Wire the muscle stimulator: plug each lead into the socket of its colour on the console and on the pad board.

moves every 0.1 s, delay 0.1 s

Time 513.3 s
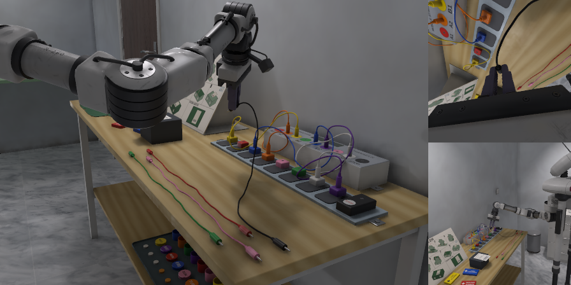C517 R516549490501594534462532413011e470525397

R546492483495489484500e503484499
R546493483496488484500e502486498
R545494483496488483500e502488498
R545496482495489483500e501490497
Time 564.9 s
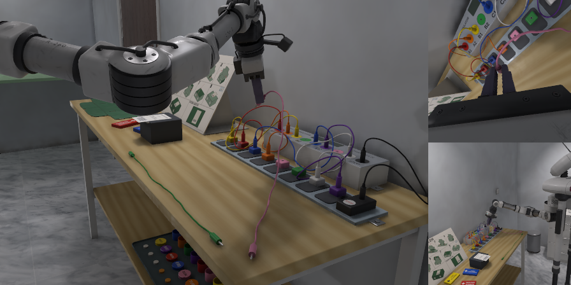C517 R533545487525593528495530405011e472520398

R543499493496490484500e502494502
R543501492496490485500e501496501
R543504492496489485500e501498502
R543506492496489484500e500501501
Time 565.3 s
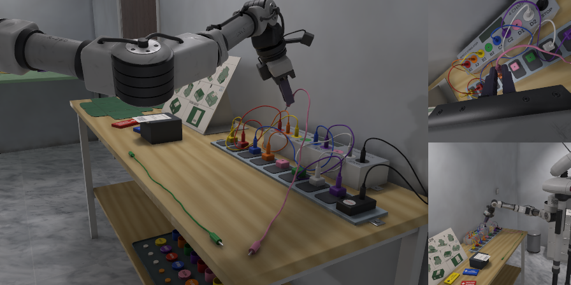C517 R551545484541587527516522404011e473517399

R542508492496489484500e500503502
R540512492496489484500e500506502
R539516493496489485500
R535524494496490485500
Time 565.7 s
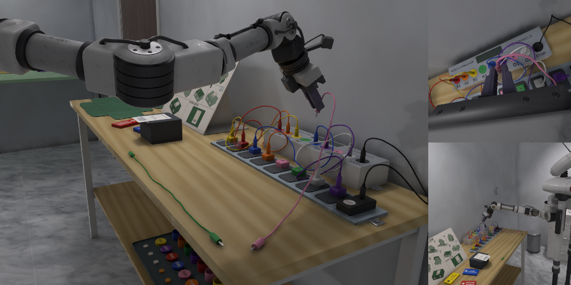C517 R569549480554579529535510407011e473518400

R530532496497490486500
R521536497498493490500
R511535499499497495500e497515504
R503526500
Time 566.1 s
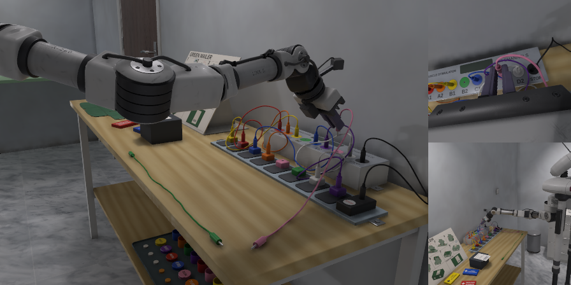C517 R580563478563570533547499412011e472526403

R500513500
hold
hold
R500500500
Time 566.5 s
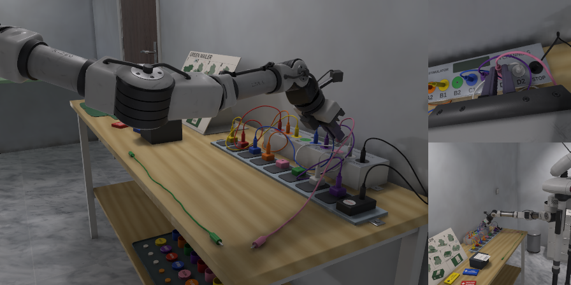C517 R580567478563570533547499412011e472527403

hold
hold
hold
hold
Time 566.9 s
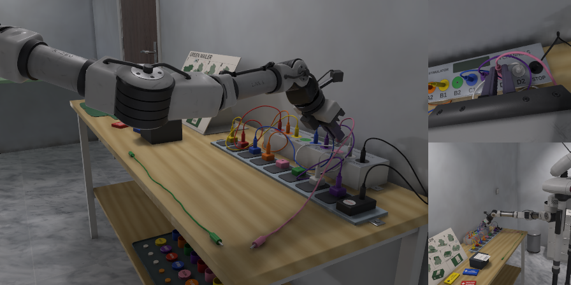C517 R580567478563570533547499412011e472527403

hold
hold
hold
hold
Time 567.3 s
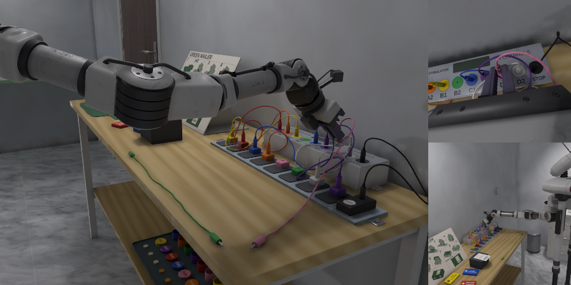C517 R580567478563570533547499412011e472527403

hold
hold
hold
R498498498
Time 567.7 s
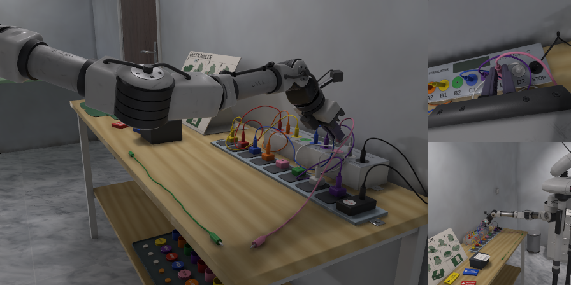C517 R580567478563570533547499412011e472527403

R496497495
R496498492
R496500493
R497504496
